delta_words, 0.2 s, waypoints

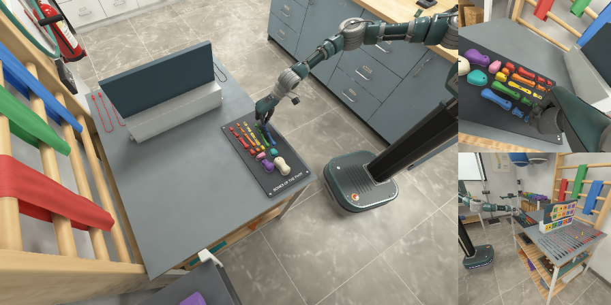R 147 856 636, 4 99 -12, -95 -1 -32, 0, tips 15 41 125, 17 52 126, 7 44 74, -10 40 66, -22 39 60. Base. Camera 1692, -2 88 48, 100 2 0

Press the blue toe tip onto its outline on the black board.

R right 1 down 13 away 1 tipaway 0t501510496i501488496m500500498r500501498l501500498 B500500500
